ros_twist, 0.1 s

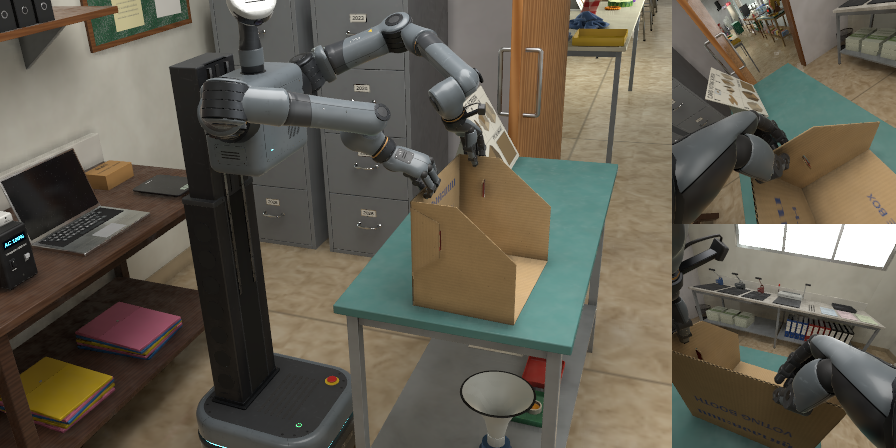R 550 -70 287, 10 47 -88, 99 -8 8, 5, tips 17 35 123, 24 56 125, 6 57 125, -13 57 121. L 606 163 266, 16 -12 -98, -6 -99 12, 10, tips 17 -52 119, 26 -78 125, 6 -78 125, -15 -78 121. Base. Camera 1082 -1611 937, -41 81 -41, 90 42 -7

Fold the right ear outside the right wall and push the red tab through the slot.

right_twist: {linear: {x: -0.067, y: -0.045, z: 0.173}, angular: {x: 0.00, y: 0.00, z: 0.00}}
right_gripper: {position: 0.029}
right_thumb: {thumb_x: 0.000, thumb_y: 0.000, thumb_z: 0.000}
right_index: {index_x: 0.000, index_y: 0.015, index_z: -0.001}
right_middle: {middle_x: 0.000, middle_y: 0.023, middle_z: -0.001}
right_ring: {ring_x: -0.001, ring_y: 0.021, ring_z: 0.000}
left_twist: {linear: {x: -0.060, y: 0.050, z: 0.184}, angular: {x: 0.00, y: 0.00, z: 0.00}}
left_gripper: {position: 0.047}
left_thumb: {thumb_x: 0.004, thumb_y: 0.066, thumb_z: 0.006}
left_index: {index_x: 0.000, index_y: 0.000, index_z: 0.000}
left_middle: {middle_x: 0.000, middle_y: 0.000, middle_z: 0.000}
left_ring: {ring_x: 0.000, ring_y: 0.000, ring_z: 0.000}
cmd_vel: {linear: {x: 0.000, y: 0.000}, angular: {z: 0.00}}
